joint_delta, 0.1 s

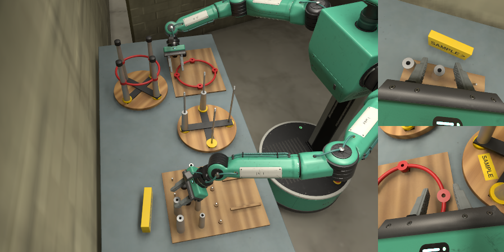R joints 72 53 -84 53 -48 76 -94, 698 -430 57, 8 70 -71, 99 -12 -1, 49. L joints 88 32 -100 56 71 -39 -145, 913 306 134, 71 -3 -71, -4 -100 0, 55. Torso joints 558. Base. Camera 1021 787 1172, -19 -59 -79, -95 30 0

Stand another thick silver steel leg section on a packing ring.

L483494501489492514503500 B500500500
